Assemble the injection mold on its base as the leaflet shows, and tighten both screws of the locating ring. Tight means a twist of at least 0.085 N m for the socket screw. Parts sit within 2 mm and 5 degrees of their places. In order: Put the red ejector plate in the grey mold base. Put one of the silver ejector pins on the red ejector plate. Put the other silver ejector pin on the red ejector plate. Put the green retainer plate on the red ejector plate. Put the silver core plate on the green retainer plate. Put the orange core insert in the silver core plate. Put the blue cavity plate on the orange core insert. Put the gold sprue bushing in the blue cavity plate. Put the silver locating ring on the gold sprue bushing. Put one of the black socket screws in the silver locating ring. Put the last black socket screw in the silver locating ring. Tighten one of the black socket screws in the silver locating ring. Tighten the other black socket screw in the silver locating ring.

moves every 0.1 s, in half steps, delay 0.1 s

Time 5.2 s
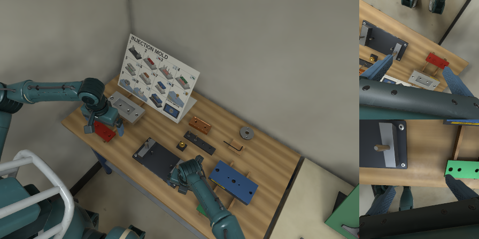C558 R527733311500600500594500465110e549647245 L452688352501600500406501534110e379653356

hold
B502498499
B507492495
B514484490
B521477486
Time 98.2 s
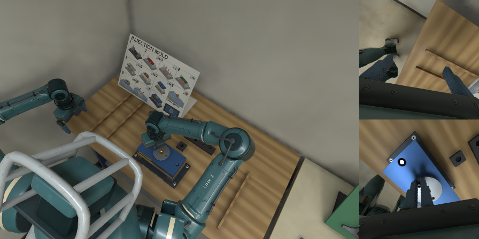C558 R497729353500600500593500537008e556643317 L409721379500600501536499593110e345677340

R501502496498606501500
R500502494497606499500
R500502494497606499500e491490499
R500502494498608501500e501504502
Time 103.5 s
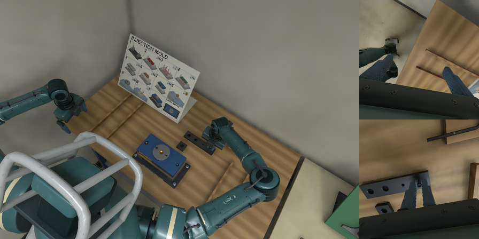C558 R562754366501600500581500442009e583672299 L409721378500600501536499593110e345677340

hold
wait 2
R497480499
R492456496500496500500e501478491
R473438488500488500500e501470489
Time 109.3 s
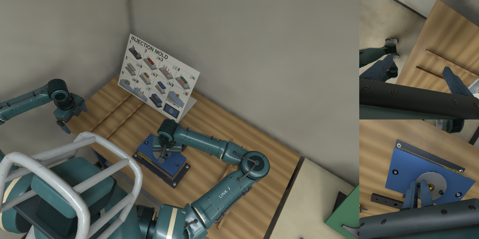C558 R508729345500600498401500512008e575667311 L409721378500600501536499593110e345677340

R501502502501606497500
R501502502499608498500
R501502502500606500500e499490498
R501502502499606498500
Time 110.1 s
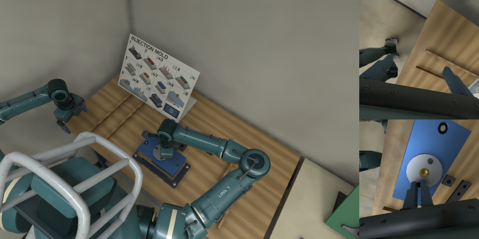C558 R508729345500600499512501599008e574663311 L409721378500600501536499593110e345677340

R502502499499606498500e497488499
R502502499499604498500
R502502499499604498500
R500502500499604498500e496488501
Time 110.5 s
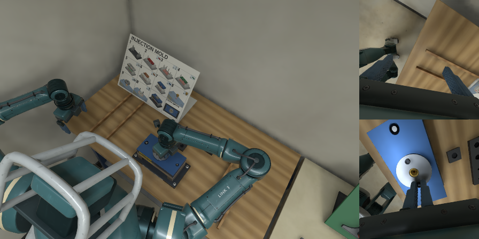C558 R508729345500600499579501562008e574661310 L409721378500600501536499593110e345677340

R500502500499604498500
R499502498499604498500
R499502498499604498500e496486499
R499502498500604500500
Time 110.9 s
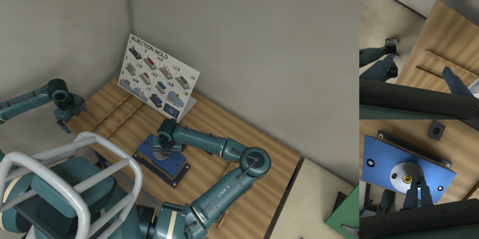C558 R508729345500600499599500489008e573659310 L409721378500600501536499593110e345677340

R499502498500606500500
R499502498500604500500e494488500
R499504498499604498500
R499504498499606498500
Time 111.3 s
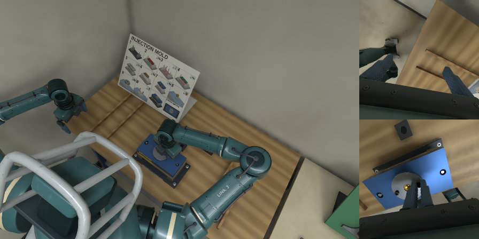C558 R508729345500600499563499423008e572656310 L409721378500600501536499593110e345677340

R497504499500606500500e494484500
R497504499500596500500
R497504499500562500500
R497504499498514501510
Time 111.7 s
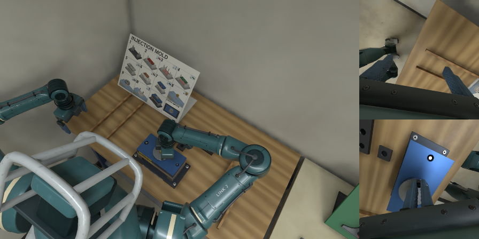C558 R508729345500600499496499400008e571653310 L409721378500600501536499593110e345677340

R498504501498460501506
R498502501501416502500
R500498500501394502500e506510498
R502500499500392500500
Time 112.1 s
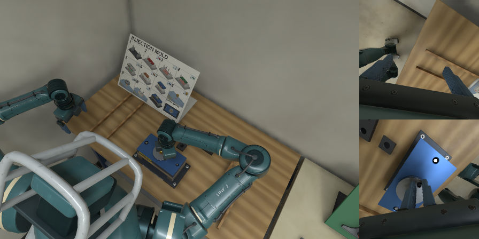C558 R508730345500600499533499405014e571655310 L409722378500600501536499593110e345677340

R500500500500392500500
R500500500501392502500e503514501
R500500500499392503500
R500500500500392500500
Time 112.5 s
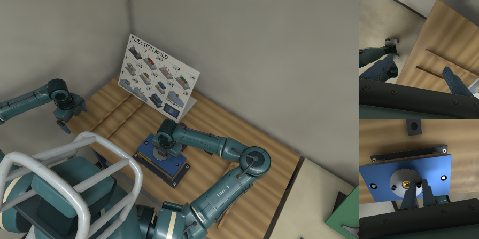C558 R508730345500600499591500458014e572657310 L409721378500600501536499593110e345677340

R501500502500392500500e503508501
R500500500501392502500
R500500500501392502500
R500500500500392500500e503508501
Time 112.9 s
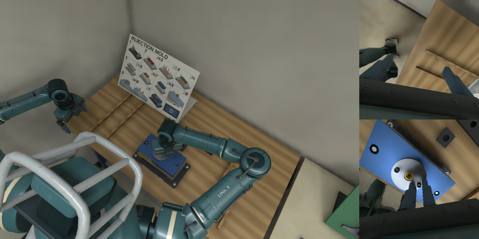C558 R508730345500600499593501536014e573660310 L409721378500600501536499593110e345677340

R500500500500394500500
R500500500500392500500
R500500500500392500500e501508502
R500500500500392500500
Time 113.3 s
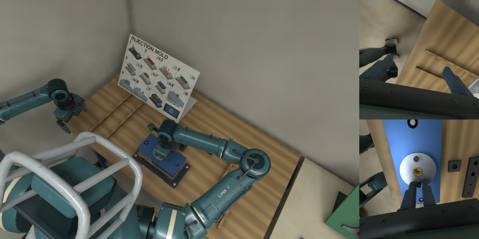C558 R508730345500600499539501592014e574663310 L409721378500600501536499593110e345677340

R500500500500392500500
R500500500501392502500e502506499
R500500500501392502500
R500500500500392500500
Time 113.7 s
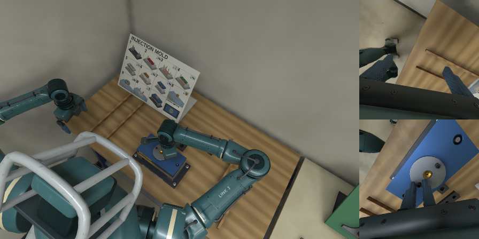C558 R508729345500600499461501592014e574664311 L409721378500600501536499593110e345677340

R500502500500392500500
R501500502500392500500e499506503
R500500500500392500500
R500500500500392500500
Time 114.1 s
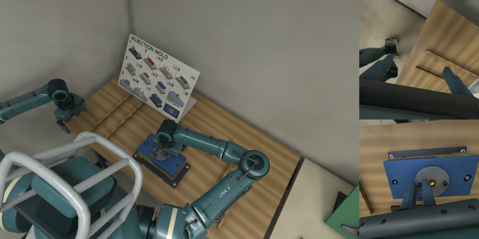C558 R508730345500600499407501536014e574666311 L409721378500600501536499593110e345677340

R500500500499394503500e502506499
R500500500499394503500
R500500500501392502500
R500500500500400500486e502502499
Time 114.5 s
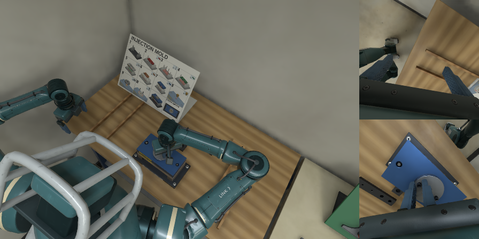C558 R508730345500600498409499458014e575668311 L409721378500600501536499593110e345677340

R500500500500436500500
R500500500500476500500
hold
hold
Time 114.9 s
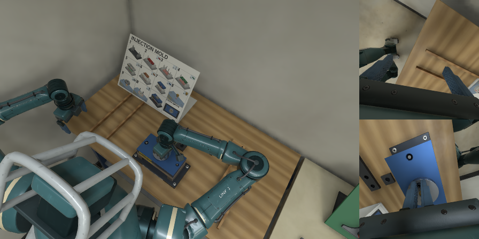C558 R508730345500600498432499426008e575668311 L409721378500600501536499593110e345677340

R500500500500544500500
R502500499500588500500
R502500499501606497500
R502500499499608498500e499488498
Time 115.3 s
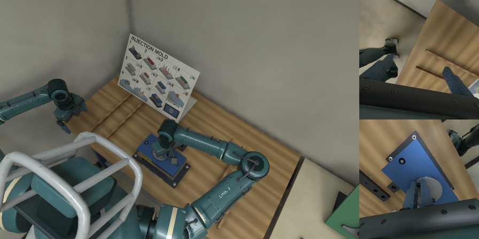C558 R508730345500600499408499460008e575668311 L409721378500600501536499593110e345677340

R500500500499606498500
R500500500499606498500
R502500499499608498500e499488498
R502500499499608498500
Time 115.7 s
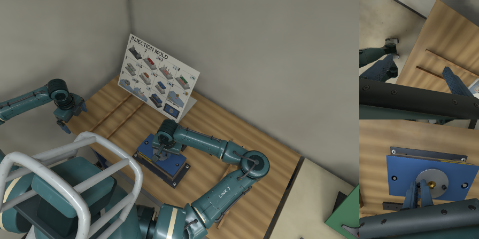C558 R508730345500600499408500538008e575667311 L409721378500600501536499593110e345677340

R502500499499606498500
R500500500499608498500
R500500500499608498500e496488501
R500500500499608498500
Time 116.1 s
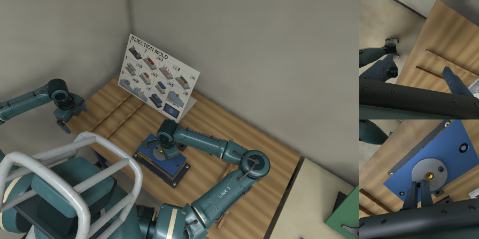C558 R508730345500600499464501593008e574665311 L409721378500600501536499593110e345677340

R500502500499606498500
R500502500499606498500e499486498
R500502500499606498500
R500502500499606498500
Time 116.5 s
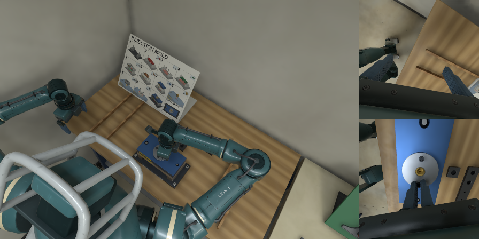C558 R508730345500600499541501591008e574663310 L409721378500600501536499593110e345677340

R500502500499608498500
R500502500500608500500e497488499
R500502500500608500500
R500502500499606498500
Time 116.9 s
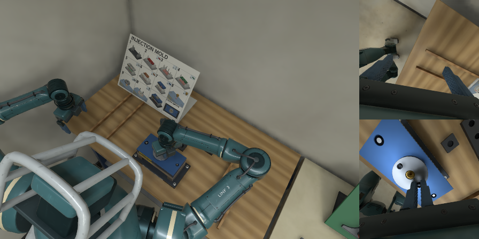C558 R508730345500600499594501534008e573661310 L409721378500600501536499593110e345677340

R500502500499608498500e496488499
R500502500499608498500
R500502500499606498500
R500502500500608500500e497484497
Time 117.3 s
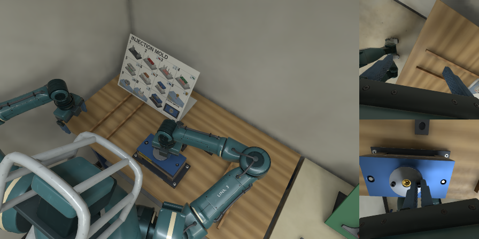C558 R508730345500600498590499456008e573658310 L409721378500600501536499593110e345677340

R500502500502608499500
R500502500499608498500
R500502500499606498500
R499502498499600498500e496486499
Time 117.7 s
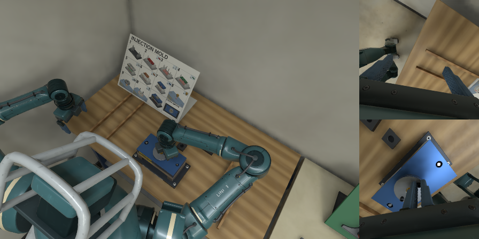C558 R508730345500600499541499409008e572655310 L409721378500600501536499593110e345677340

R499502498500562500500
R499502498500516500510
R499502498500460500506
R500502500500414500500
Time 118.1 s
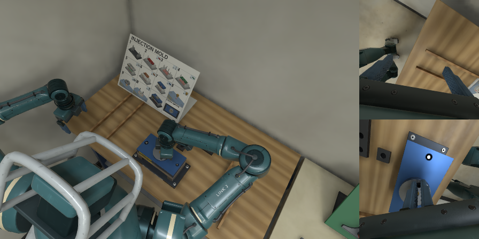C558 R508730345500600499499499400013e571654310 L409721378500600501536499593110e345677340

R501500502501396502500e504512501
R501500502501392502500
R500500500500392500500
R500500500500394500500e503510501
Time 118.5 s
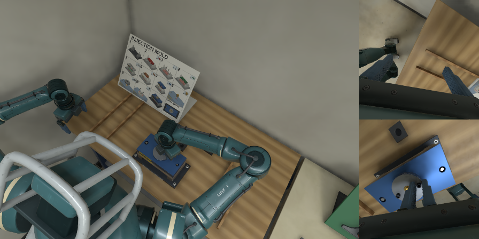C558 R508730345500600499568499427014e572657310 L409721378500600501536499593110e345677340

R500500500500392500500
R500498500500392500500
R500498500498392501500e506510500
R500500500499392503500
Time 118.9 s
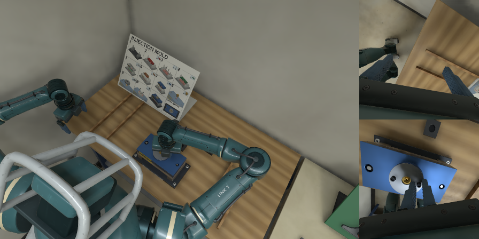C558 R508730345500600499600500498014e573659310 L409721378500600501536499593110e345677340

R500500500501394502500
R500500500500394500500e503506501
R500500500500394500500
R500500500500392500500
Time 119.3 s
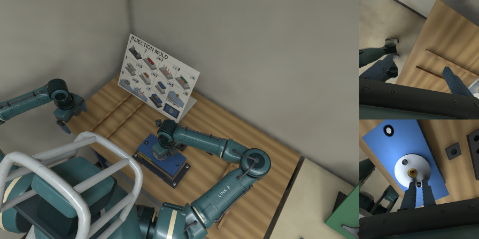C558 R508730345500600499578501562014e574662310 L409721378500600501536499593110e345677340

R500500500501394502500e502508499
R500500500501394502500
R500500500500392500500
R500500500500392500500e501508502
